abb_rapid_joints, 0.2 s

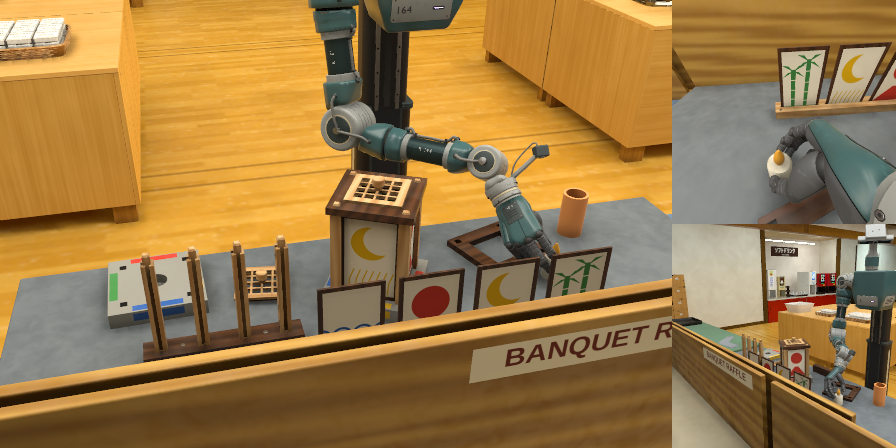R joints 13 0 -47 82 -22 -47 93, 518 166 44, 23 57 -79, 93 -36 1, 33, tips 15 22 124, 24 70 125, 6 70 125, -10 40 62, -21 39 55. Torso joints 790. Base. Camera 1522 -503 800, -83 20 -51, 23 97 0
MoveAbsJ [12.7,-0.1,-47.3,82.2,-21.7,-47.3,92.7], vmax, fine, tool0;
g_MoveTo 33.5;
Set_thumb [15.1,21.8,124.3];
Set_index [24.0,70.1,125.3];
Set_middle [6.2,70.5,125.1];
Set_ring [-9.7,39.8,61.5];
Set_little [-20.6,39.1,55.2];
Set_torso [789.8];
Set_base [0.0,0.0,0.0];

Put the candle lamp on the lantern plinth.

MoveAbsJ [12.8,0.1,-47.2,84.4,-20.8,-49.2,91.6], vmax, fine, tool0;
g_MoveTo 18.5;
Set_thumb [16.1,35.8,121.5];
Set_index [22.8,61.4,123.3];
Set_middle [6.1,63.6,123.2];
Set_ring [-9.7,39.8,58.6];
Set_little [-20.6,39.1,53.2];
